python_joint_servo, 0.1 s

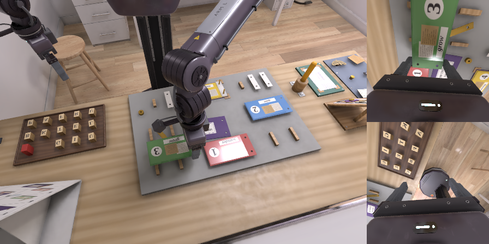R joints 149 66 -141 134 -80 19 -161, 350 -286 183, 0 0 -100, -76 -65 0, 110. L joints 99 20 -116 68 -71 16 62, 589 145 72, 1 0 -100, -98 -22 -1, 81. Torso joints 699. Base. Camera 871 122 629, -54 0 -84, 3 100 -2
right.servo_j([2.606, 1.156, -2.457, 2.334, -1.396, 0.327, -2.811])
right.gripper.move(0.110)
left.servo_j([1.730, 0.341, -2.027, 1.191, -1.242, 0.278, 1.082])
left.gripper.move(0.081)
torso.move(0.699)
base.move(0.000, 0.000, 0.000)

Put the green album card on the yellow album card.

right.servo_j([2.606, 1.157, -2.459, 2.332, -1.396, 0.325, -2.813])
left.servo_j([1.779, 0.532, -2.014, 1.500, -1.245, 0.199, 1.178])
left.gripper.move(0.076)
